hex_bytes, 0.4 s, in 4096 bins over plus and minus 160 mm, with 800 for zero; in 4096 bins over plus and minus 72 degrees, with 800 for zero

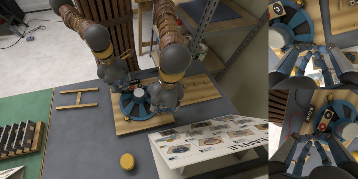R -95 532 383, 13 99 2, -15 4 -99, 16, tips 0 -18 178, 18 0 179, 0 18 178, -18 0 179. L 98 531 262, 0 100 0, 74 0 68, 17, tips 0 18 179, 18 0 179, 0 -18 179, -18 0 179. Base. Camera 621, -3 83 56, 100 4 0

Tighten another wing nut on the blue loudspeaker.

7FE8047FF801805370EAD8008008008008008008008008008008008008037F67FB804806367EA9800800800800800800800800800800800800800800800
